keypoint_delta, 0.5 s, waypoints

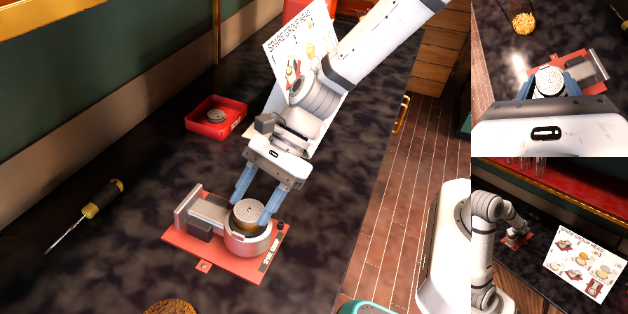R 37 485 428, -46 76 -45, -70 0 71, 56. Base. Camera 1506, 2 65 76, 100 -2 0

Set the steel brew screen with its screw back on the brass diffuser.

R500506500493500507507500493 B500500500
